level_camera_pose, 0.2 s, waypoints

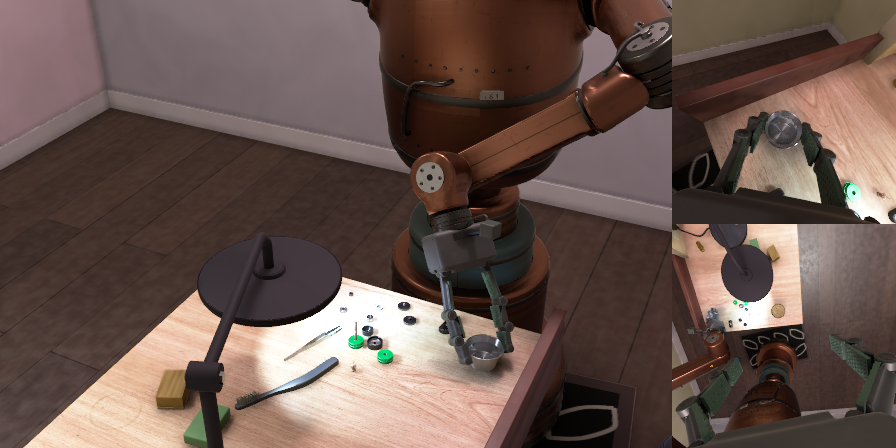R -141 361 1216, 0 100 0, -94 0 33, 138. L 198 846 985, 22 79 -58, -93 0 -36, 57. Camera 883, -2 53 85, 100 3 0
R465590554500600500406500533138 L550711496522579442407500464057

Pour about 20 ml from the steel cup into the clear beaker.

L547704499522579443407499464045
